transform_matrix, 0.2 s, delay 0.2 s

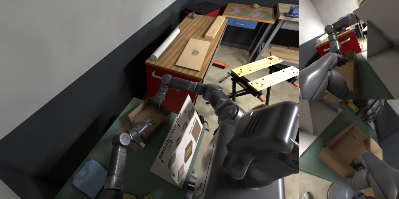R 415 -425 828, -1 -2 -100, 17 99 -3, 4, tips 16 39 124, 20 58 125, 5 57 124, -13 57 121, -27 58 108. L 372 -172 901, -28 -33 -90, -2 94 -34, 96, tips 15 12 123, 21 -106 124, 4 -107 125, -12 -107 122, -28 -105 102. Base. Camera 167 184 1689, 31 -57 -76, -89 -46 -2
right matrix: -0.985 0.171 -0.008 0.415 0.171 0.985 -0.025 -0.425 0.004 -0.026 -1.000 0.828; gripper: 0.004; thumb: 0.016 0.039 0.124; index: 0.020 0.058 0.125; middle: 0.005 0.057 0.124; ring: -0.013 0.057 0.121; little: -0.027 0.058 0.108
left matrix: -0.960 -0.020 -0.281 0.372 0.078 0.939 -0.334 -0.172 0.270 -0.342 -0.900 0.901; gripper: 0.096; thumb: 0.015 0.012 0.123; index: 0.021 -0.106 0.124; middle: 0.004 -0.107 0.125; ring: -0.012 -0.107 0.122; little: -0.028 -0.105 0.102
base: 0.000 0.000 0.000

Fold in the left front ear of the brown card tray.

right matrix: -0.985 0.170 -0.012 0.414 0.171 0.985 -0.026 -0.425 0.007 -0.028 -1.000 0.826; gripper: 0.000; thumb: 0.017 0.055 0.118; index: 0.020 0.046 0.121; middle: 0.005 0.051 0.122; ring: -0.013 0.056 0.121
left matrix: -0.958 -0.012 -0.288 0.375 0.088 0.940 -0.330 -0.173 0.274 -0.342 -0.899 0.870; ring: -0.012 -0.106 0.122
